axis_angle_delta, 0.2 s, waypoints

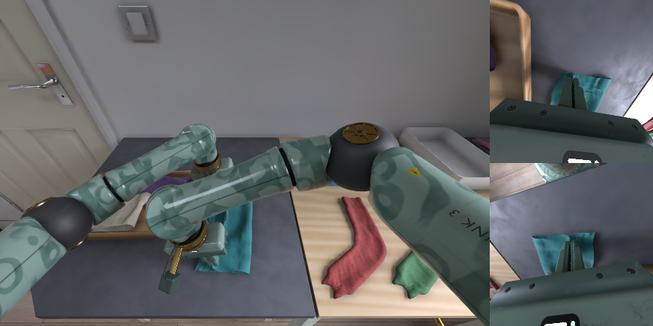R 383 74 25, 2 -21 -98, -1 98 -21, 2. L 587 67 24, 6 -21 -98, 0 -98 21, 2. Base. Head 0 42. Camera 193 0 499, 74 0 -67, 0 -100 0

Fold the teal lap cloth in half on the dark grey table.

right position: 0.0 0.4 -0.4; rotation: 0.96 -0.30 0.00 1.6; gripper: 0.4
left position: 0.0 0.2 -0.4; rotation: 1.00 0.02 0.00 1.5; gripper: 0.3
base: 0.0 0.0 0.0
